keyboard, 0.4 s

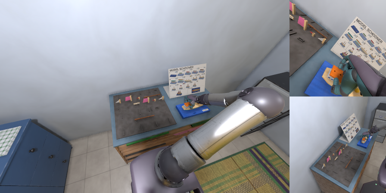R 374 704 540, -4 100 3, -28 -4 96, 19, tips 17 23 107, 17 69 108, 6 45 62, -10 42 56, -22 41 51. Base. Head -16 47. Camera 812, 0 74 67, 100 0 0

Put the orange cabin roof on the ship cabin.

> f6 x15
